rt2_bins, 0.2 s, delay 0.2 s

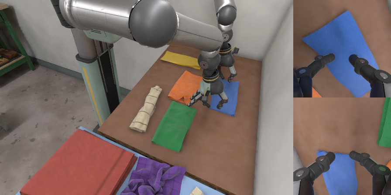R 583 -74 865, 29 6 -95, -96 0 -29, 25, tips 0 -22 145, 23 103 129, 0 21 146, -23 102 130. L 602 156 862, 32 2 -95, 79 -56 26, 24, tips 0 22 145, 23 -100 131, 0 -20 146, -23 -102 130. Base. Camera 565 -669 1429, -33 63 -70, 89 45 -2

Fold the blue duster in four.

0 128 128 128 128 128 128 205 128 128 128 128 128 128 128 128 128 128 128 128 128 128 128 128 128 128 120 128 149 131 128 138 136 128 106 131 128 140 137 128 128 128
